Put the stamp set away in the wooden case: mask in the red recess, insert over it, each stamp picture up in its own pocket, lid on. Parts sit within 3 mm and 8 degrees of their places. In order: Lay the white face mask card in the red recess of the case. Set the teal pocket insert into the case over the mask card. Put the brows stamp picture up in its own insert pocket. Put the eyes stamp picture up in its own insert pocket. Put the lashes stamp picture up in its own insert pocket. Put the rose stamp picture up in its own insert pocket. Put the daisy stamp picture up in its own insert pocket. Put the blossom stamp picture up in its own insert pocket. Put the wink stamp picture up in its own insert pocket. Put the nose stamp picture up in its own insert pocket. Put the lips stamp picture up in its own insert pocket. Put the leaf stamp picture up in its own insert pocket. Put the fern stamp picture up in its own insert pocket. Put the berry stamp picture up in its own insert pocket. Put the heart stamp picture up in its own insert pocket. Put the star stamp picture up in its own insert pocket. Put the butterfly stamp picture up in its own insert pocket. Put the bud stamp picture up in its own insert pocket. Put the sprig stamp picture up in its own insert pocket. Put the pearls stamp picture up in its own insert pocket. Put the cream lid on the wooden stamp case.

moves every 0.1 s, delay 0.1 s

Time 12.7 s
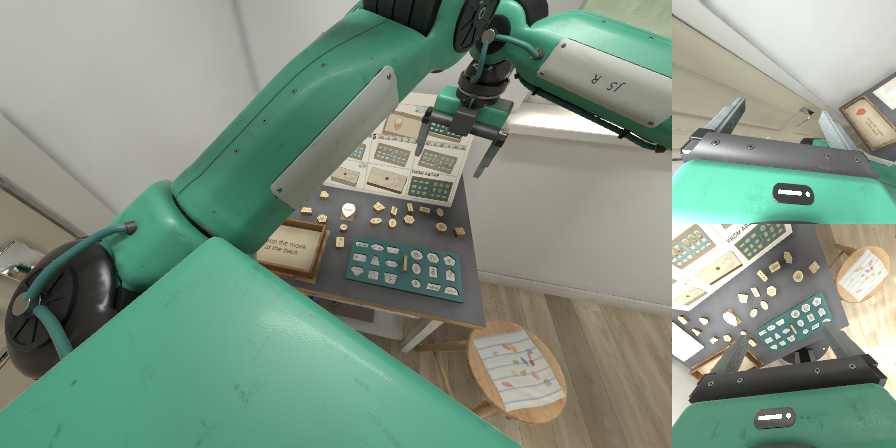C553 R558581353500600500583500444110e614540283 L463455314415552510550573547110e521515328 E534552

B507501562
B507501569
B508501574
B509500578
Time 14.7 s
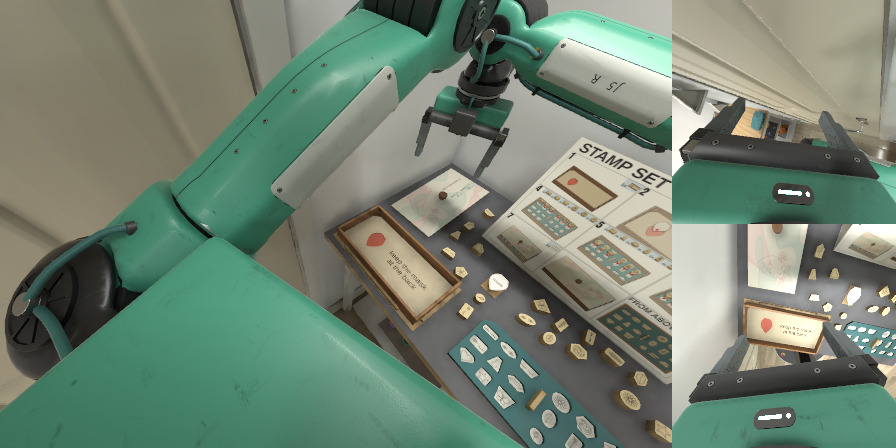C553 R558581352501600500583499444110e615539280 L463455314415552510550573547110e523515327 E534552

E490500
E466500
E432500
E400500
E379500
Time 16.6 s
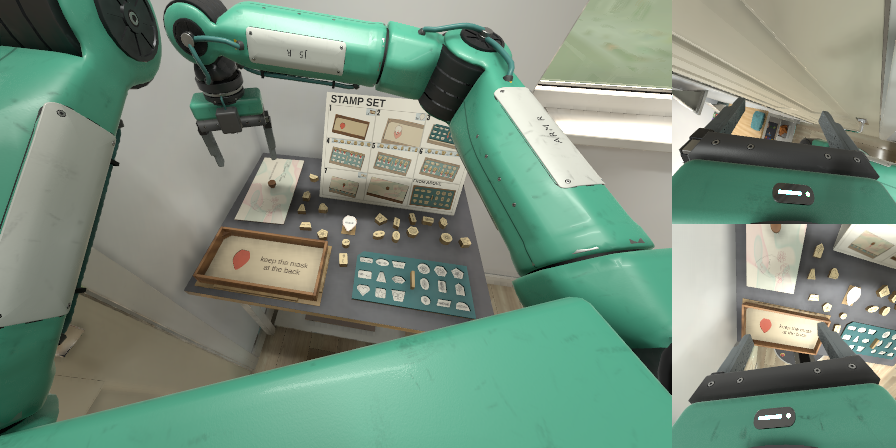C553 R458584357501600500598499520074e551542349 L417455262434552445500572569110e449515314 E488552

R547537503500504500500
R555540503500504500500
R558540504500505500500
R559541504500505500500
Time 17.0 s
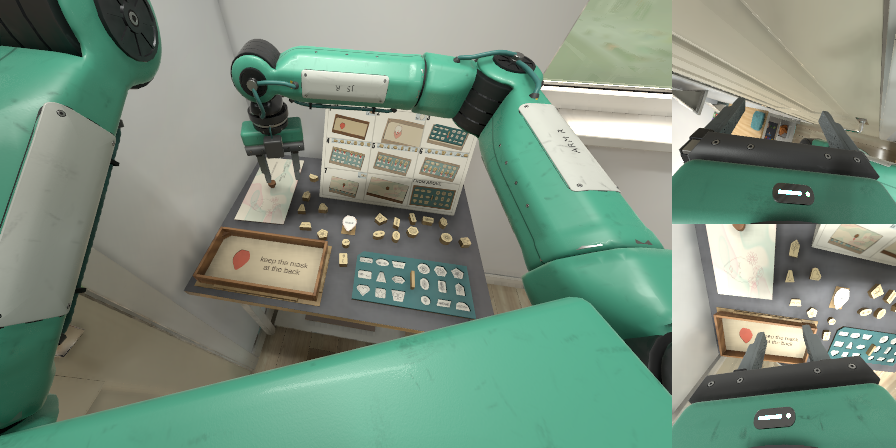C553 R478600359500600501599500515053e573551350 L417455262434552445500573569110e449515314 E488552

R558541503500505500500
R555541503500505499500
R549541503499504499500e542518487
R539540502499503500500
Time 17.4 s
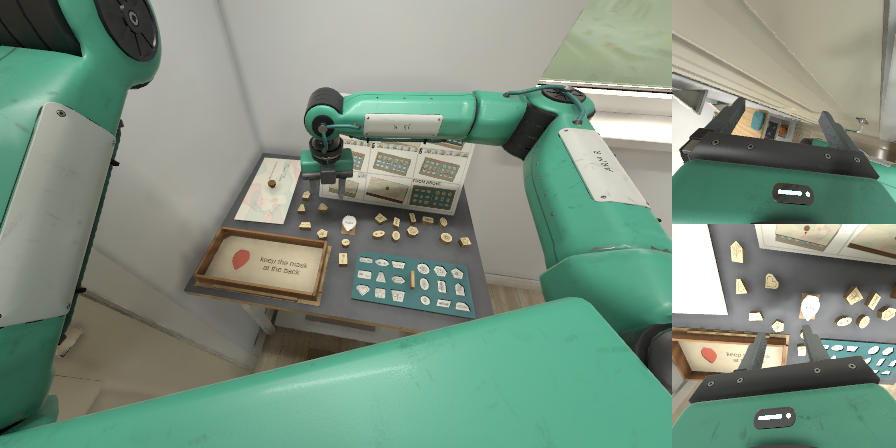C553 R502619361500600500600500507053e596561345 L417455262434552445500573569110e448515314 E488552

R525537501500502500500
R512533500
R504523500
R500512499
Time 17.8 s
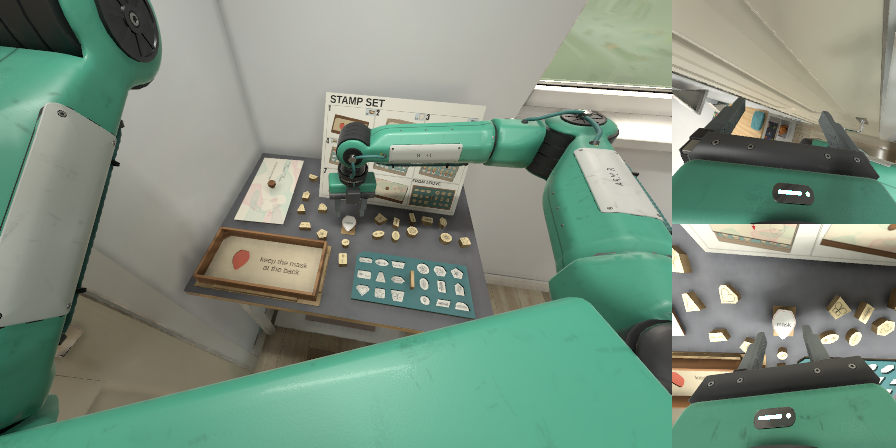C553 R512635361500600500600500505053e602567343 L417455262434552445500573569110e448515314 E488552

R499504499
hold
hold
hold
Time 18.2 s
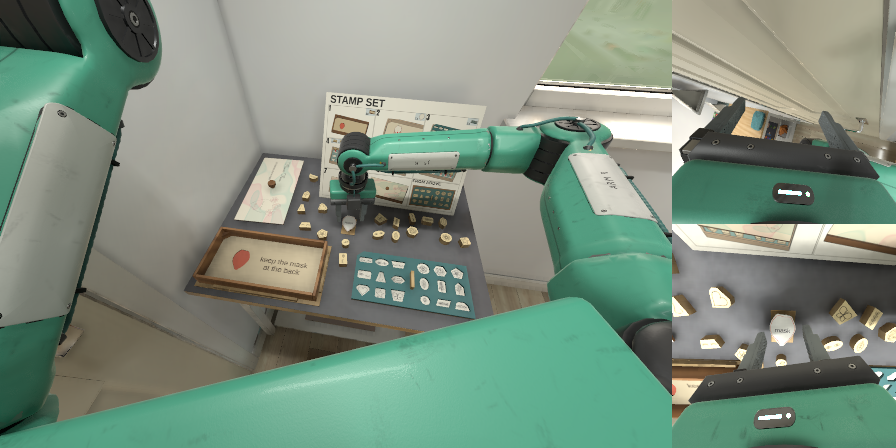C553 R512637362500600500600500505053e602568343 L417455262434552445500573569110e449515314 E488552

hold
hold
R499498498
hold
R499498499
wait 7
R499503499
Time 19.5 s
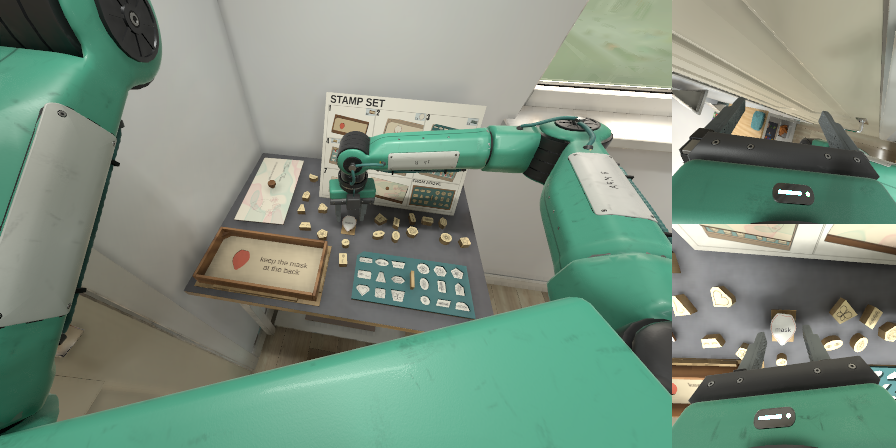C553 R512636361500600500600500505053e601568343 L417455262434552445500573569110e449515314 E488552

R499506499
R499509499
R499509500
R499507499
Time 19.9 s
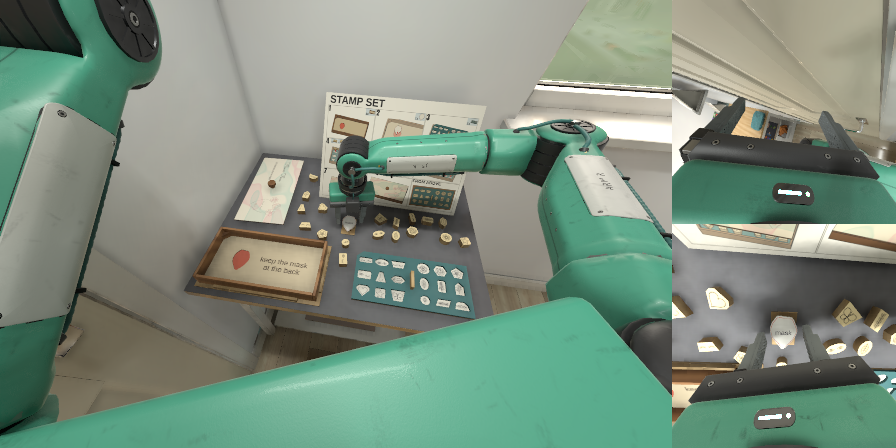C553 R511640362500600500600500505053e601570343 L417455262434552445500573569110e449515314 E488552

R500504499501500500497
R500501499500500500496
R500499499500500500500
R499499499500500500497
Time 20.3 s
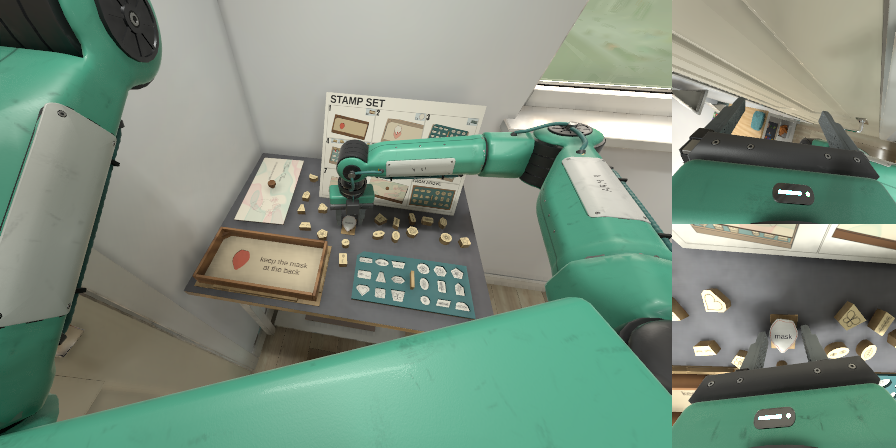C553 R511641362500600500600500505049e601570343 L417455262434552445500573569110e449515314 E488552

hold
R499499498500500500497
hold
R500499499500500500497
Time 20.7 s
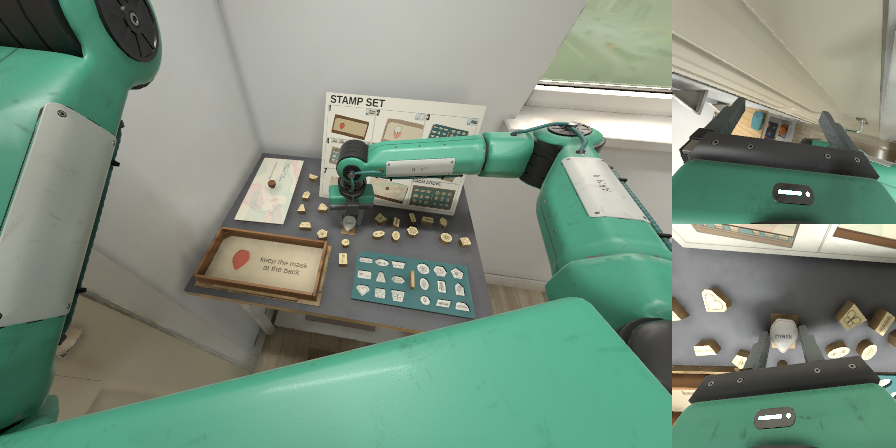C553 R511641361500600500600500505043e601570343 L417455262434552445500573569110e449515314 E488552

hold
R500499499500500500497
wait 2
R499498499501500500496
R496489498501500500508
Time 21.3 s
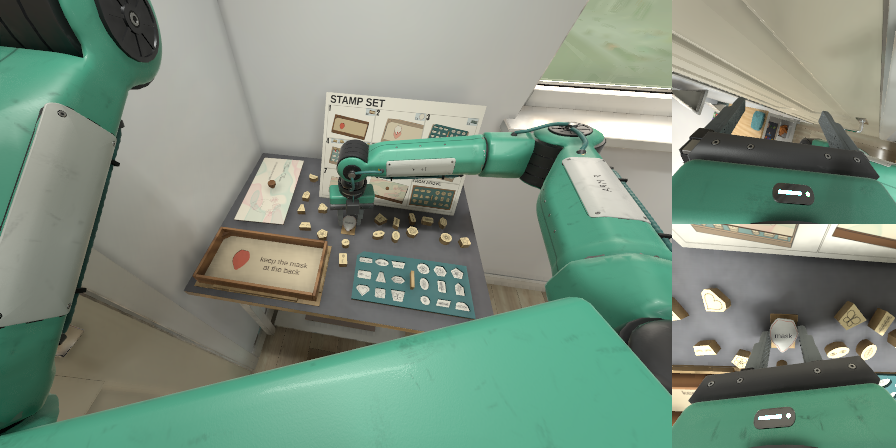C553 R511641362500600500600500505040e601570343 L417455262434552445500573569110e449515314 E488552

R490480496500500500500
R476475490
R462477484
R451486480e454493515
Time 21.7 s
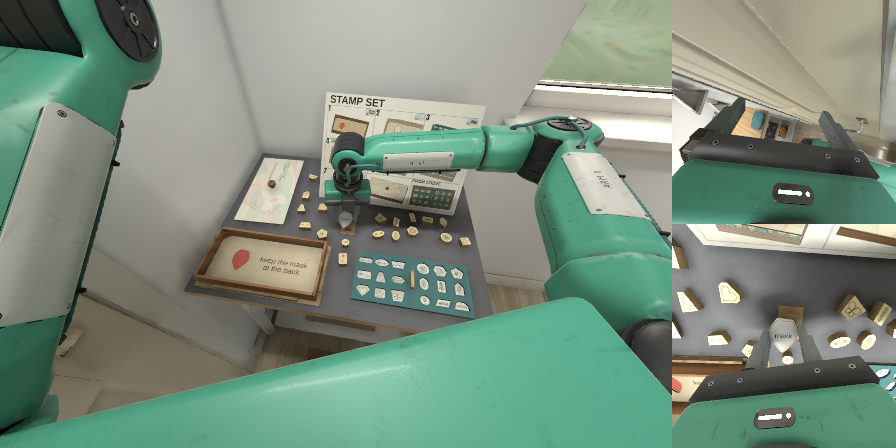C553 R504633359500600500600500505040e593567346 L417455262434552445500573569110e448515314 E488552

R444494477
R441498475
R442499475
R442499475
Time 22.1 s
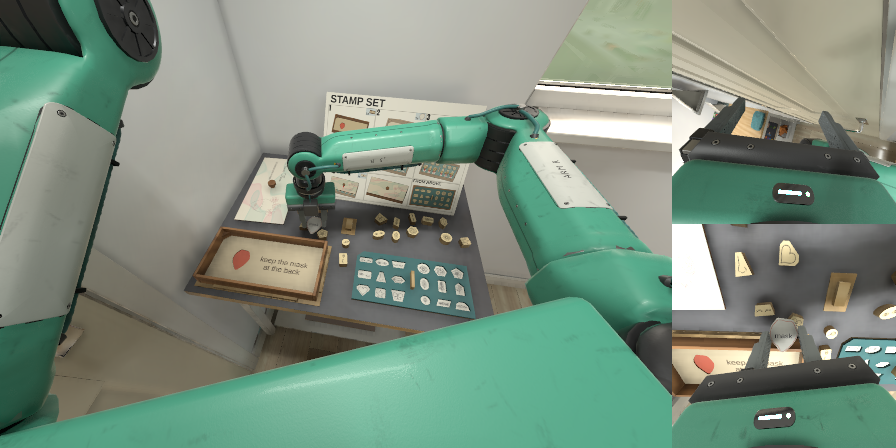C553 R481631349501600500600499505040e570567351 L417455262434552445500573569110e449515314 E488552

R442499476
R442499476
R443499476
R448502478
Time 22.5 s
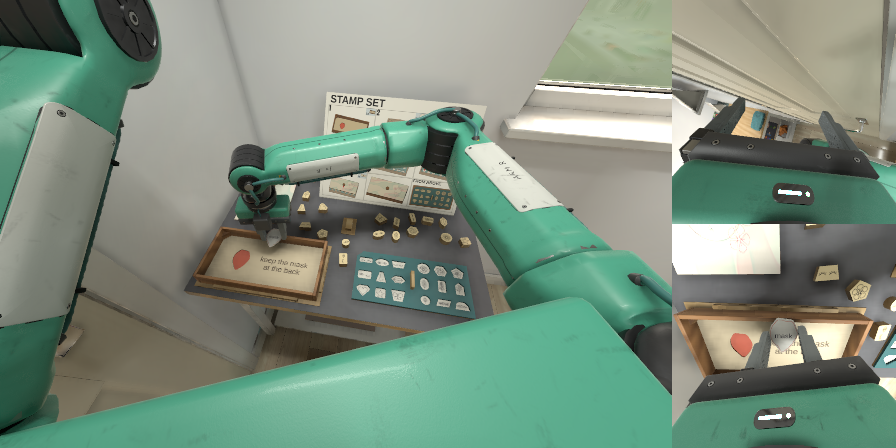C553 R456631339501600500600499505040e544568350 L417455262434552446500573569110e449515314 E488552

R457506482500501501500
R473513488
R487517494
R496514498
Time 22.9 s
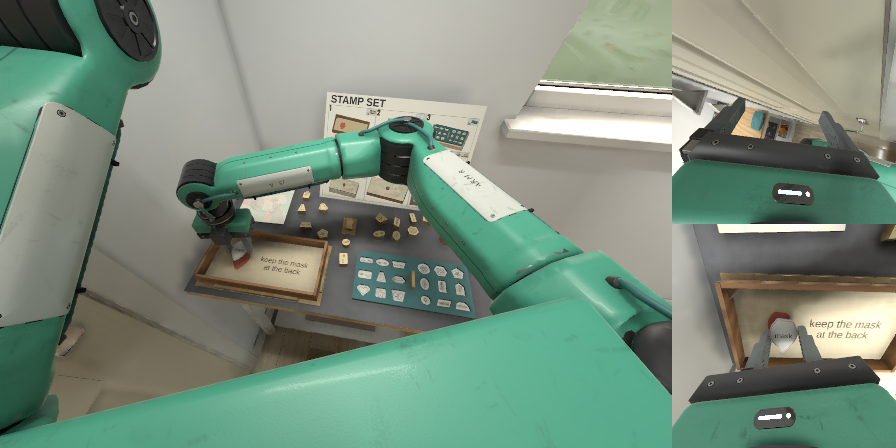C553 R440635333500600500600500504040e531572346 L417455262434552446500572569110e449515314 E488552

R500509499
hold
hold
hold
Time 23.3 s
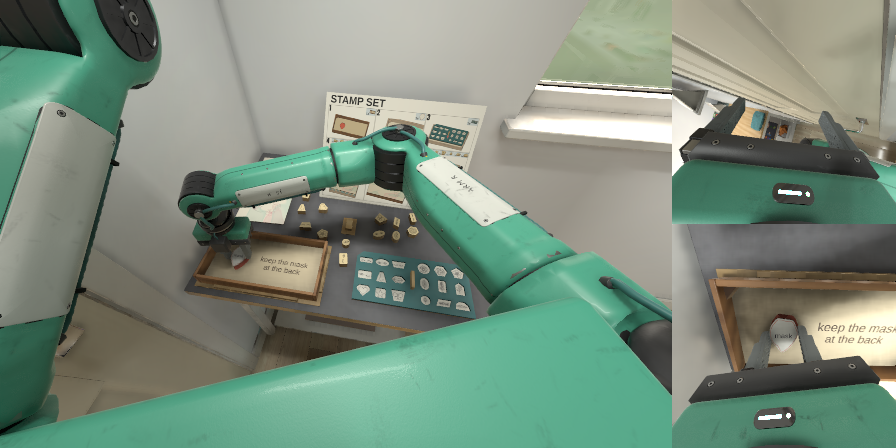C553 R439639333500600500600500504040e531573346 L417455262434552445500573569110e449515314 E488552

hold
hold
R502499500
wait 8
R501501498500499500500
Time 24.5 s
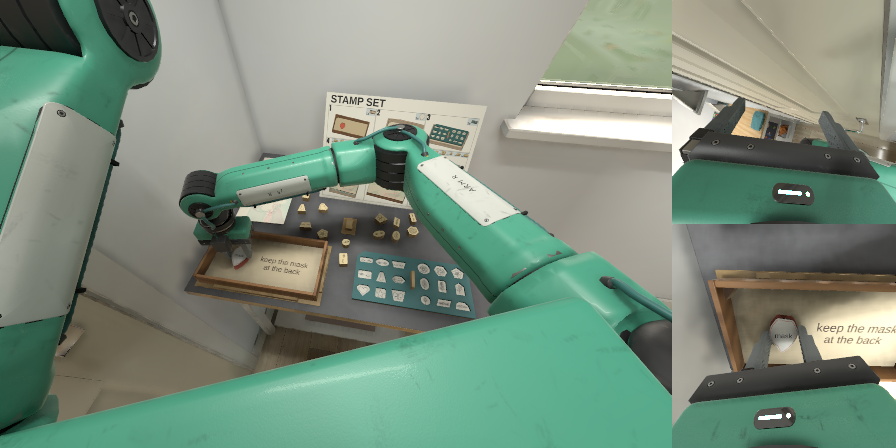C553 R440639333500600500600500504040e531573346 L417455262434552445500573569110e449515314 E488552

R500502497
R500503498
R500503499
R501504499
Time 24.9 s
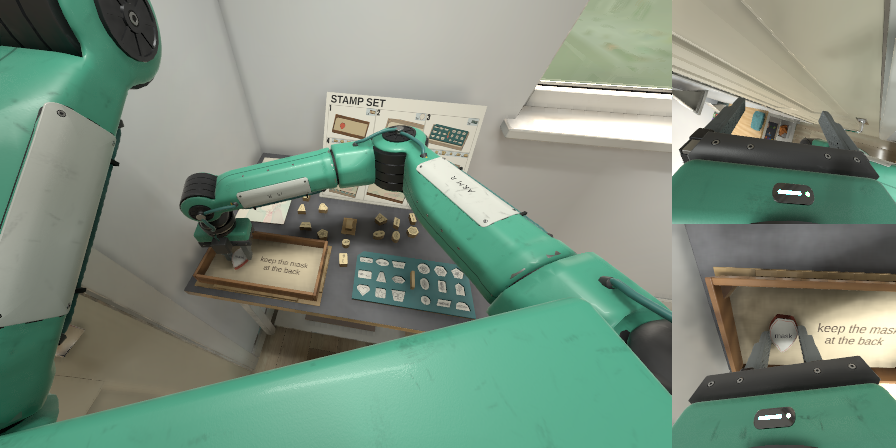C553 R440640333500600500600500505040e531574346 L417455262434552445500573569110e449515314 E488552

R501504499
R501503499
R500502499
hold
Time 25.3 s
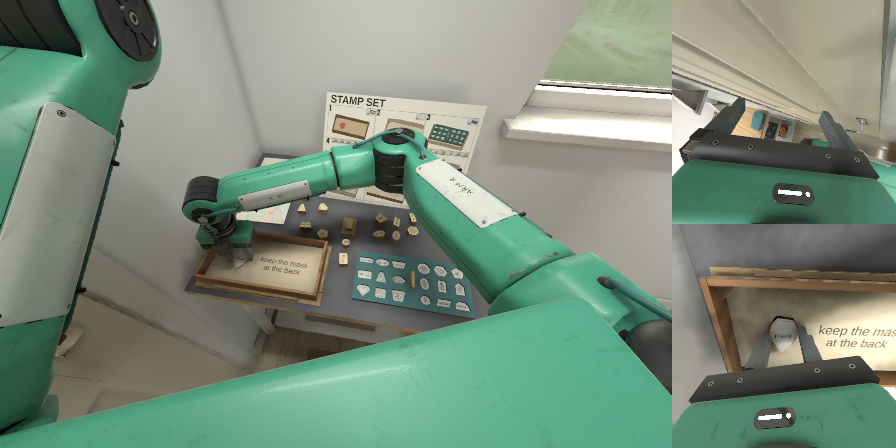C553 R440642332500600500600500505040e531575345 L417455262434552445500573569110e449515314 E488552

hold
hold
R500500500500499500510
R500500500500499500506
R501500499
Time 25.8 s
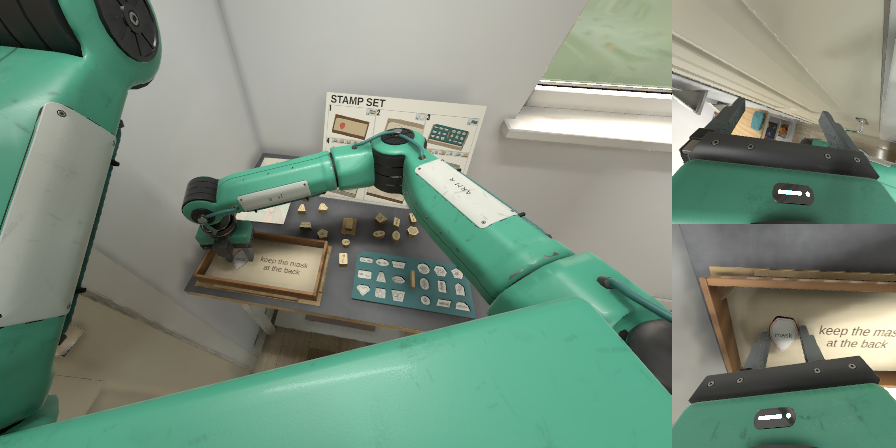C553 R440642333500600500600500506049e530575345 L417455262434552445500572569110e449515314 E488552

hold
R503497499500501500497
R507493498
R518485497499501500497
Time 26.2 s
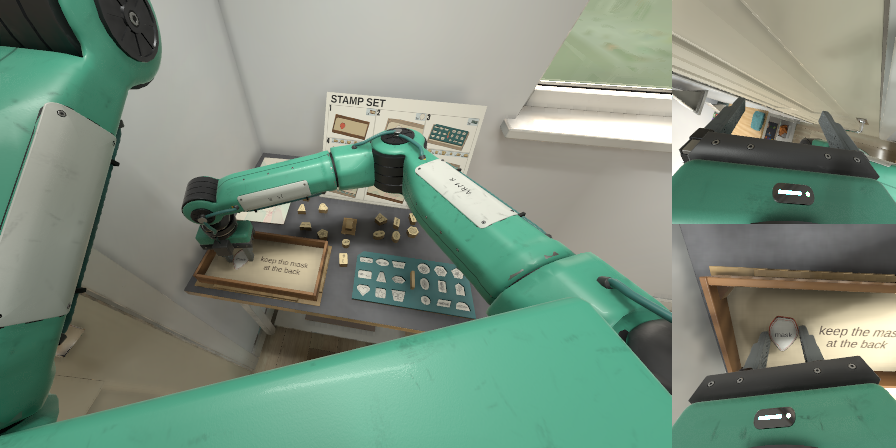C553 R440641332501600500600499505043e532574346 L417455262434552445500573569110e449515314 E488552

R535475495498502500500
R550473493497503500497
R560481491497503500500
R564490490497504500497
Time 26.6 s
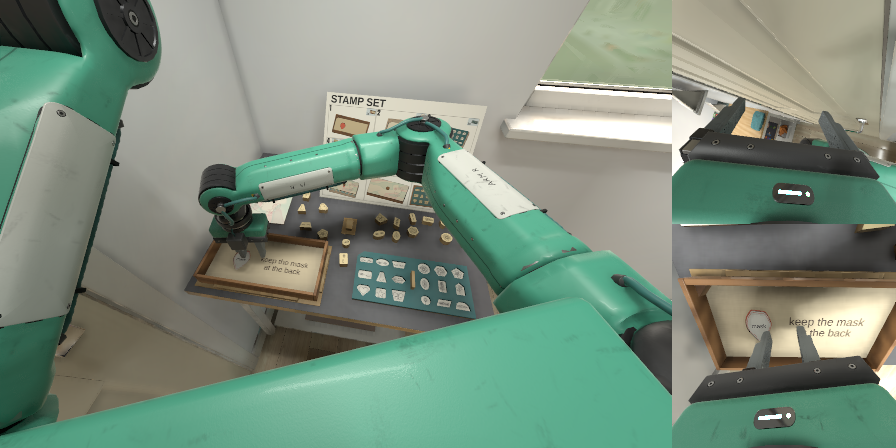C553 R457632330500600497600500502037e551570350 L417455262434552445500573569110e449515314 E488552

R565496490496504500500
R565499490496504500497
R566499489496504499500
R566499489496504499497
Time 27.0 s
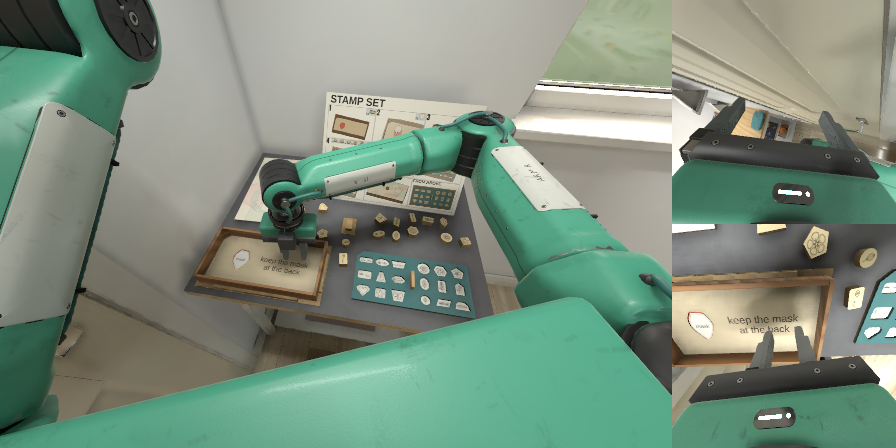C553 R484631326499600493600501496031e579570349 L417455262434552445500573569110e449515314 E488552

R566500490496503500500
R565500490496503500497e569496476
R566500489496504499500
R565501489496504499500
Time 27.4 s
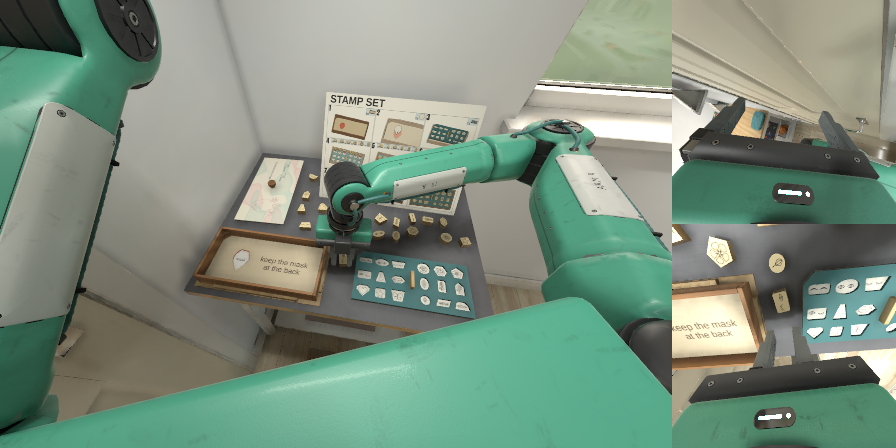C553 R512631322498599487600501491025e608569339 L417455262434552445500573569110e448515314 E488552

R566502489496504500500
R561505490497504500500
R555509491497503499500
R540509493498502499500
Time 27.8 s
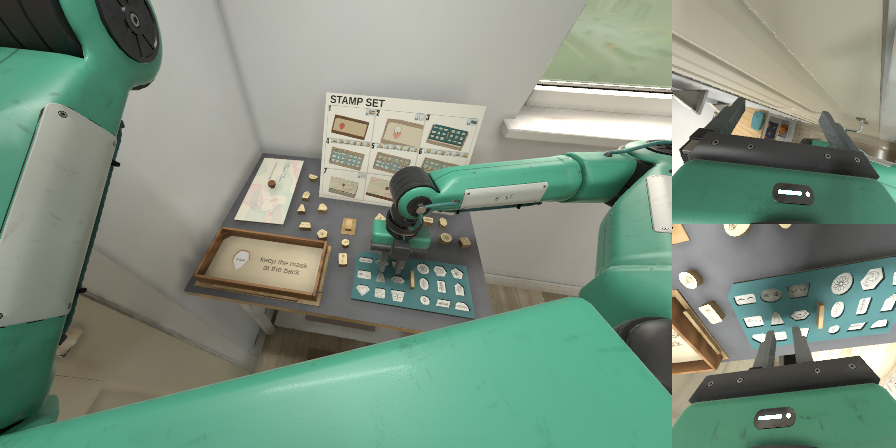C553 R539633318496598482599501485025e635568319 L417455262434552445500573569110e448515314 E488552

R524506496
R510503498
R503501499
hold
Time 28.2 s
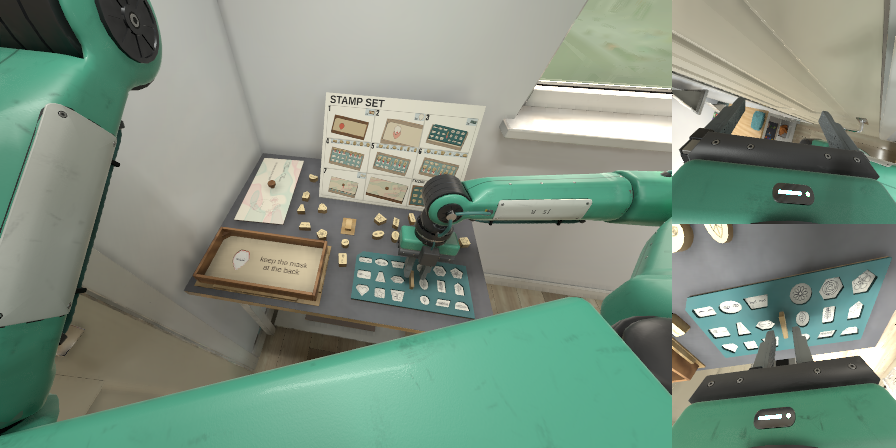C553 R548635317496598481599500484025e640568312 L417455262434552445500573569110e448515314 E488552

hold
R499499499
hold
hold
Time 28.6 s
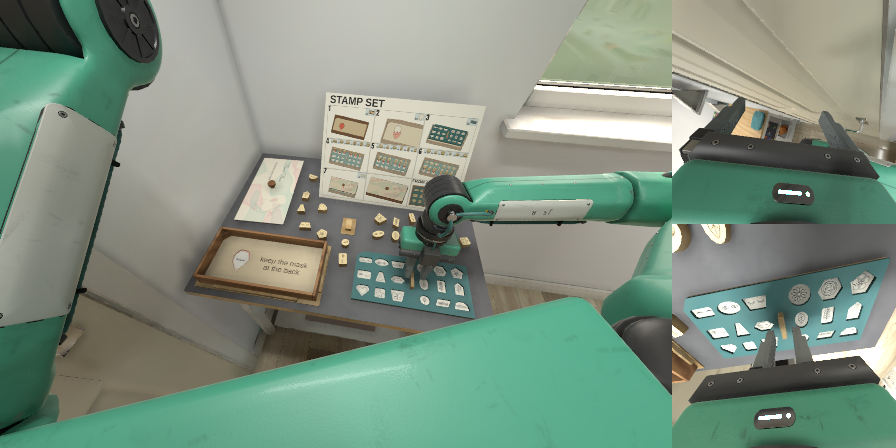C553 R548635317497598481599500484025e640568312 L417455262434552445500573569110e448515314 E488552

R498499499
hold
hold
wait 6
R499504499499501500500
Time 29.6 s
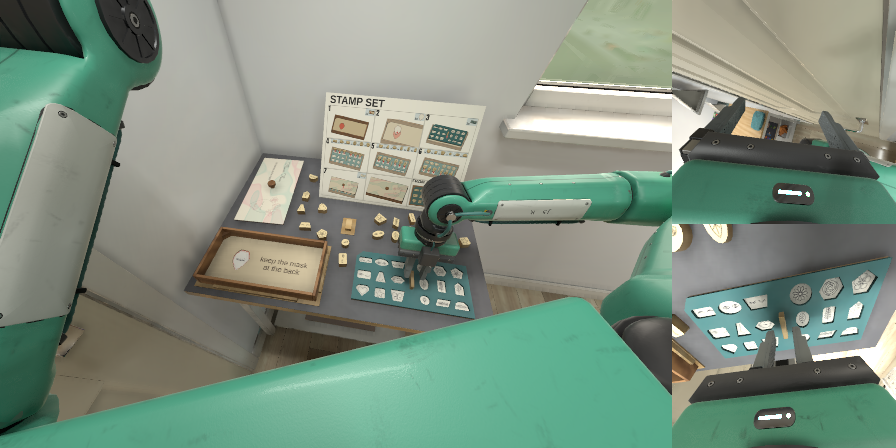C553 R548635317497598481599500484025e640568312 L417455262434552445500573569110e448515314 E488552

R499508499e499500502
R499512499
R499512499
R499509499
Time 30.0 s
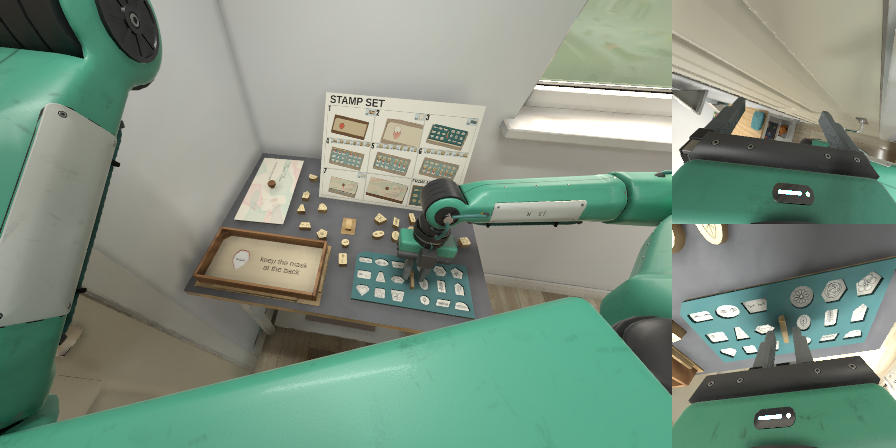C553 R548640317497598480598500483025e640569313 L417455262434552445500573569110e448515314 E488552

R500504499
R500501499
hold
R499499499500500500475
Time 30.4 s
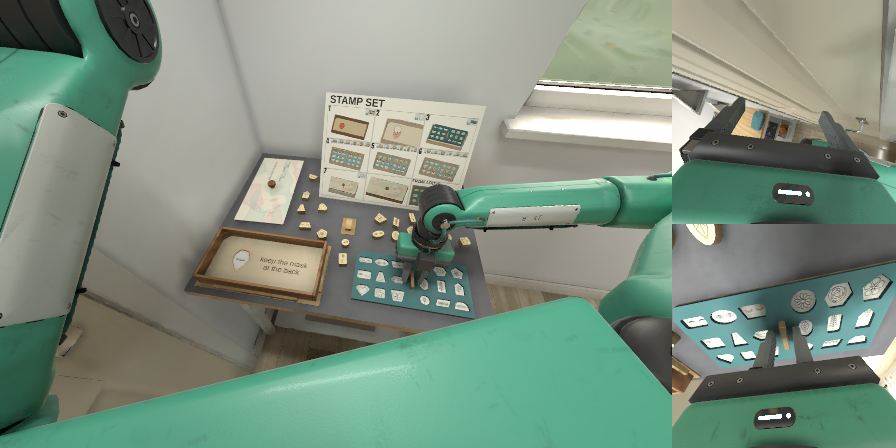C553 R548642317496598480599500483025e639570313 L417455262434552445500573569110e448515314 E488552

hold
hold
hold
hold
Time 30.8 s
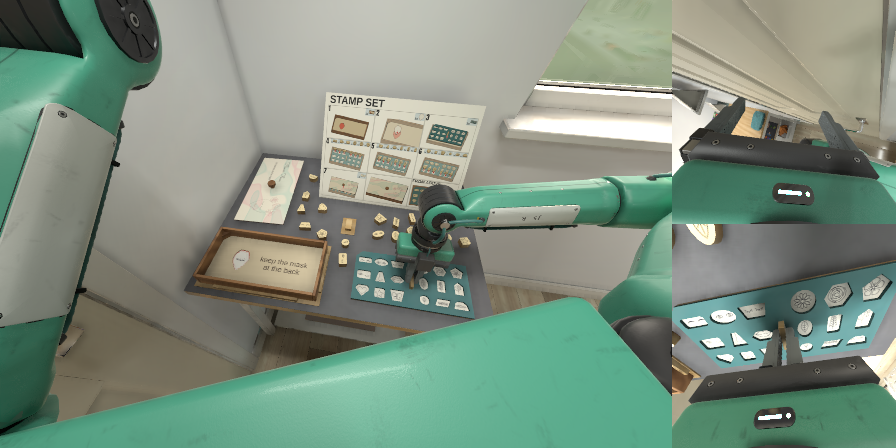C553 R548642317496598480599500483007e639570313 L417455262434552445500573569110e448515314 E488552

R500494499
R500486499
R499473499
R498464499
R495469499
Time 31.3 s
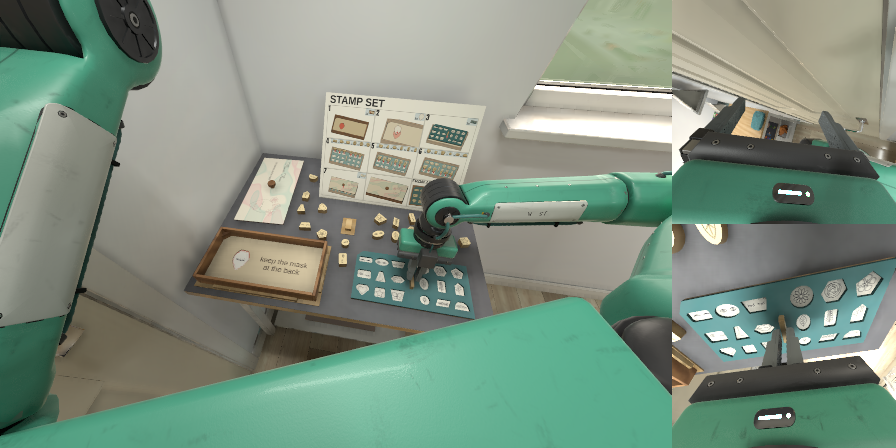C553 R548634317496598480599500483002e640566312 L417455262434552445500573569110e448515314 E488552

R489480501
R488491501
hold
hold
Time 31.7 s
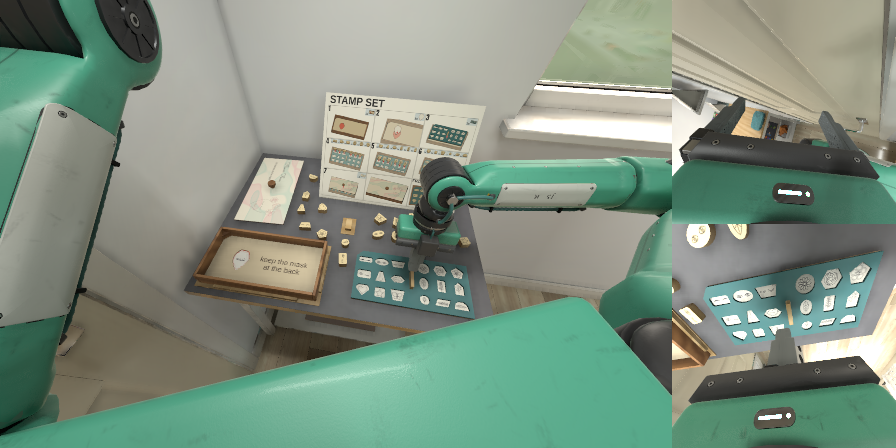C553 R544627317496598480599500483000e638565316 L417455262434552445500573569110e448515314 E488552

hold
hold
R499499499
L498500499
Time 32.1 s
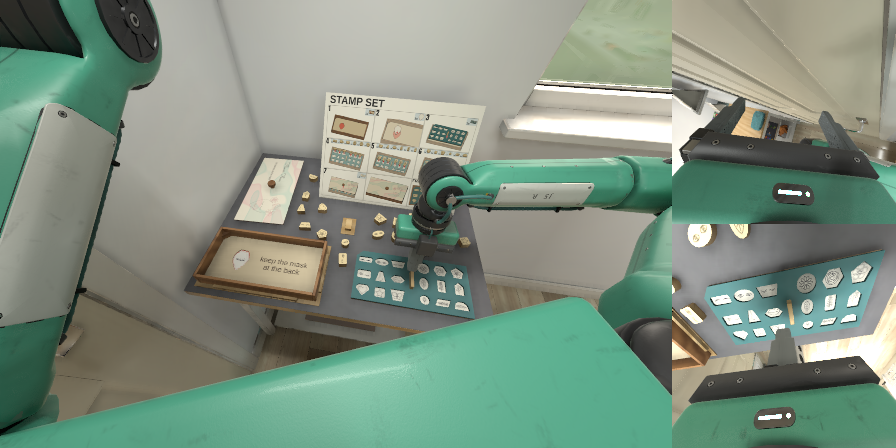C553 R544627317496598480599500483000e638565316 L417455262434552445500573569110e448515314 E488552

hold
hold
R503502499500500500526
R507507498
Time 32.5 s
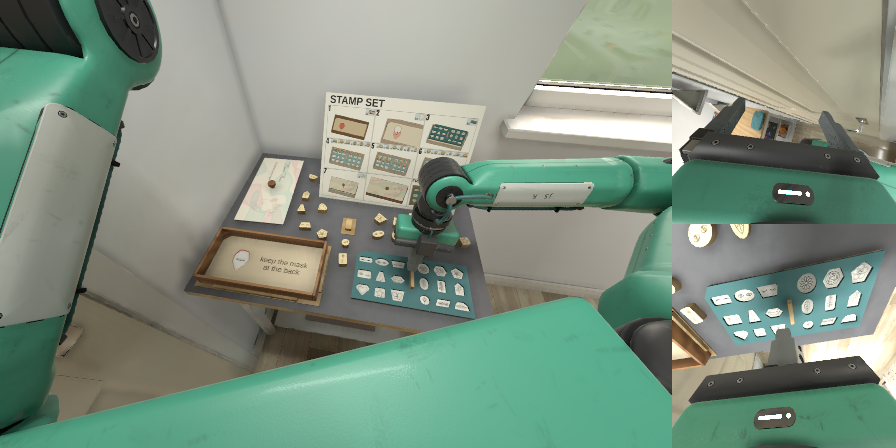C553 R545627317496598480599500483004e638565315 L417455262434552445500573569110e448515314 E488552

R509515498501500499500
R508520498
R504517498
R501510499
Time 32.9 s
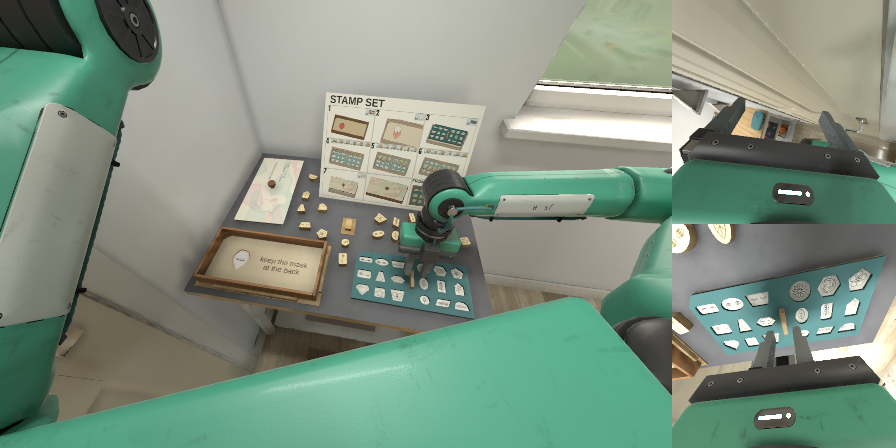C553 R548634317497598480599500483026e640568312 L417455262434552445500573569110e448515314 E488552

hold
R499500499
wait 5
R500499498
hold
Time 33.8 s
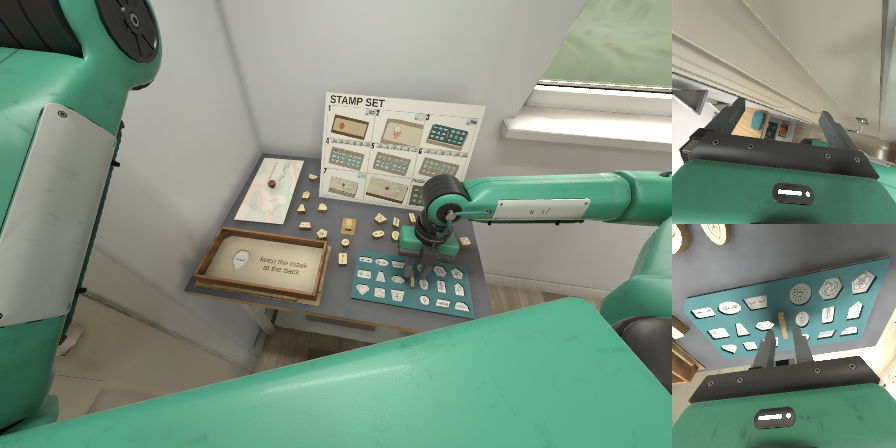C553 R548635317497598480599500483026e640568312 L417455262434552445500573569110e448515314 E488552

hold
hold
R499504499500501501500
R499508499
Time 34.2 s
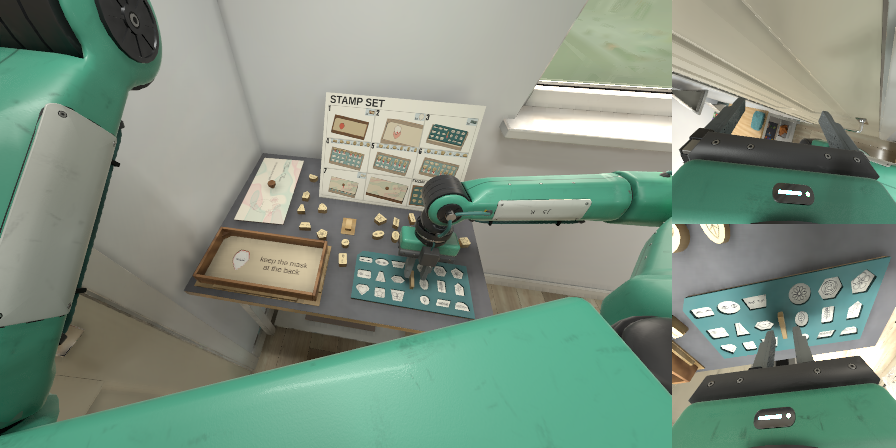C553 R548636317496598480598500482026e640569312 L417455262434552445500573569110e448515314 E488552

R500511499
R500512499
R499509499
R499504499
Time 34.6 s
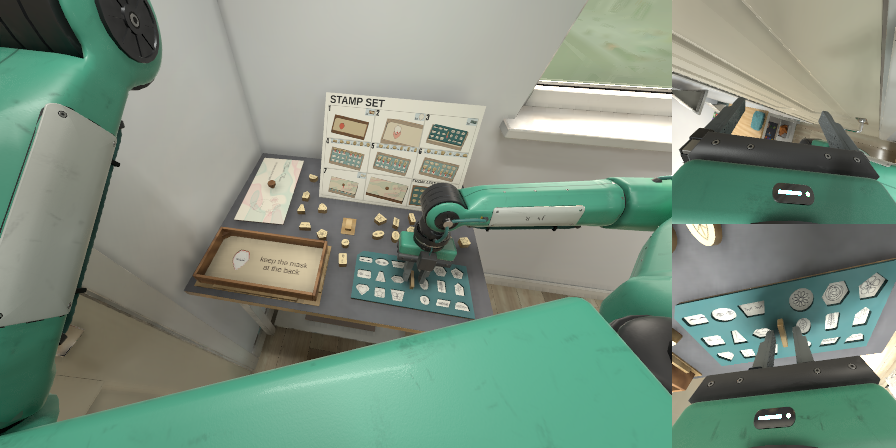C553 R548641317496598480598500482026e640571312 L417455262434552445500573569110e448515314 E488552

R499501499
hold
hold
R500499499500500500474
hold
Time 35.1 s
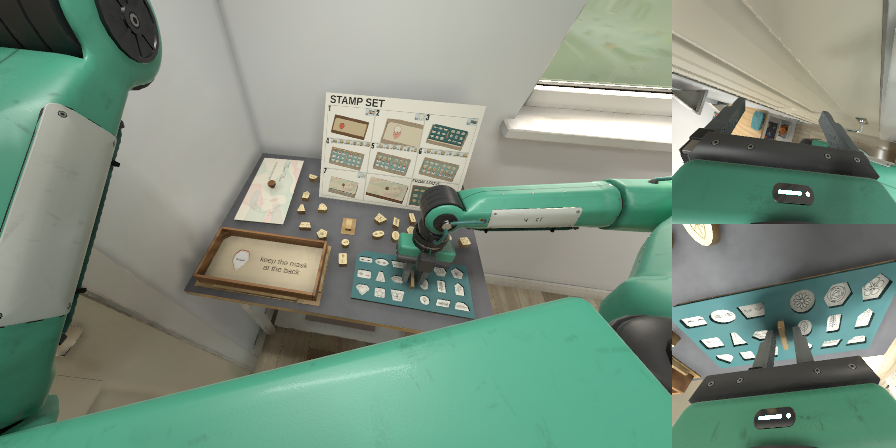C553 R548642317496598480598500482022e640571312 L417455262434552445500573569110e448515314 E488552

hold
hold
R499498499
R499494499
R499486499
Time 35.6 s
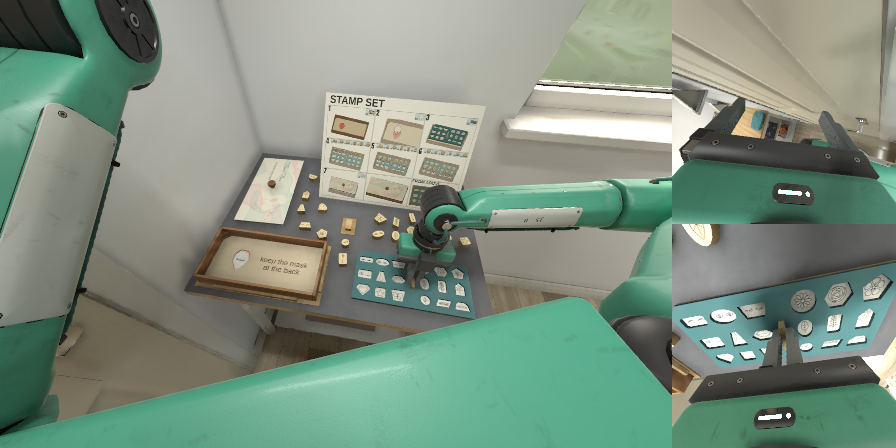C553 R548641317496598480598500482007e640571312 L417455262434552445500573569110e448515314 E488552

R499473499
R498464499
R495468500e499487504
R488479501
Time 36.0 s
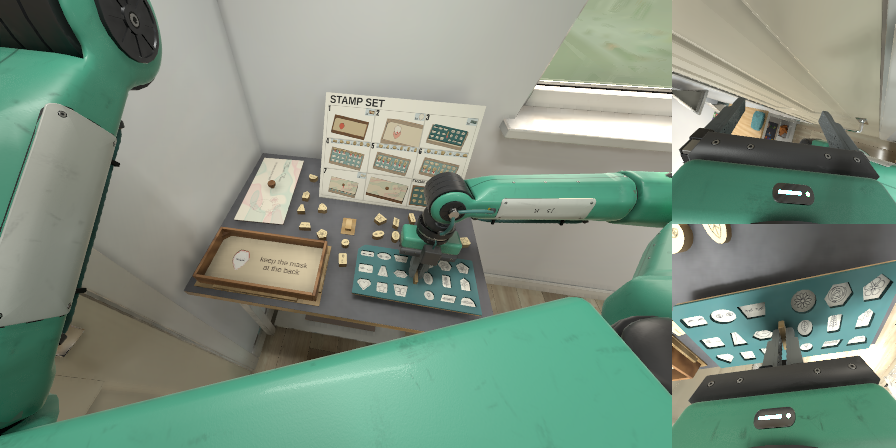C553 R548630317496598481598501482007e641566312 L417455262434552445500573569110e448515314 E488552

R474490503
R460497504
R451499506
R448499506e449503542
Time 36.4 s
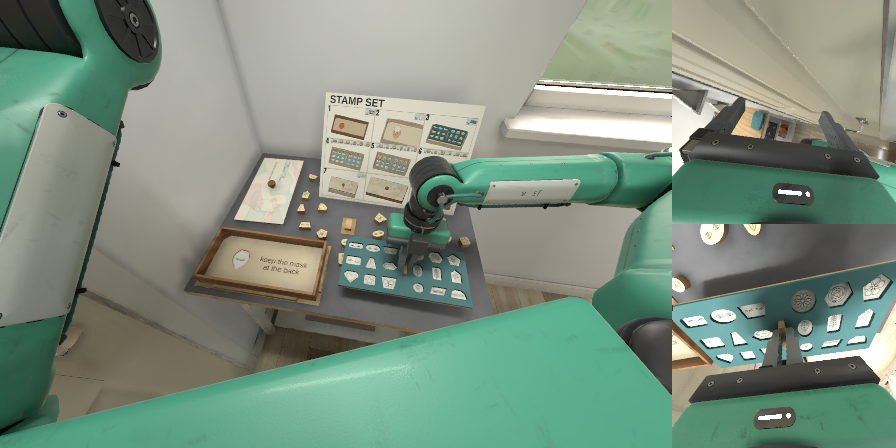C553 R535627318496598480598500482007e627567327 L417455263434552445500573569110e448515314 E488552

R447499505
R448499505
R447498506500499501500
R447498506
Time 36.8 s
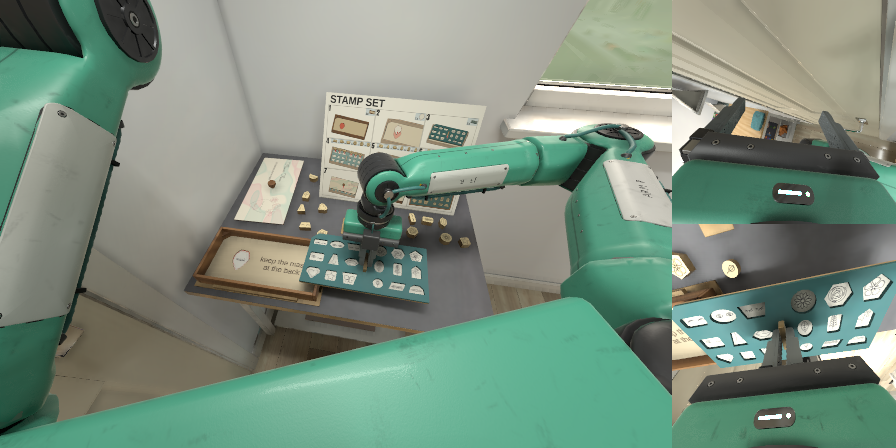C553 R513627321497598480598500482007e604569341 L417455262434552446500573569110e448515314 E488552

R447499506e447500521
R447499506e447500517
R448498506
R447499506
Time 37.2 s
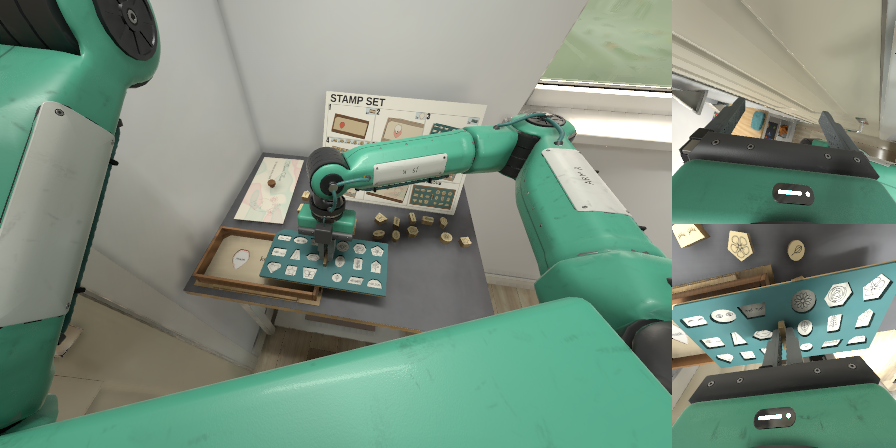C553 R490626324497598480599500483007e581569349 L417455262434552445500573569110e449515314 E488552

R447499506
R448499507
R451502507
R456504506
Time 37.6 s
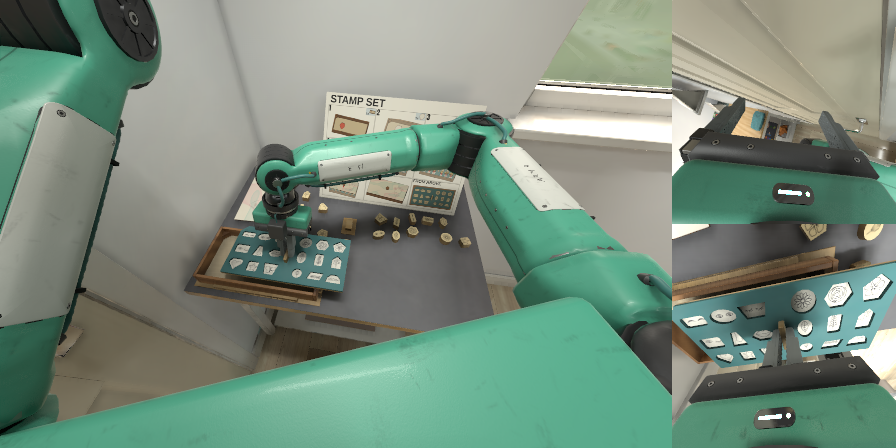C553 R468627327497598480599500483007e559571351 L417455262434552446500573569110e449515314 E488552

R469505504
R484505502
R495504501
hold
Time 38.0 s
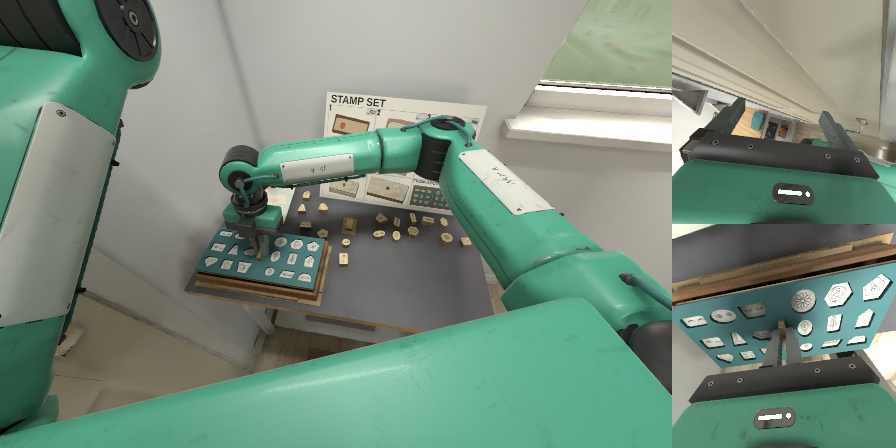C553 R457629329496598480599500483007e551572350 L417455262434552446500573569110e449515314 E488552

hold
hold
R500498499
hold
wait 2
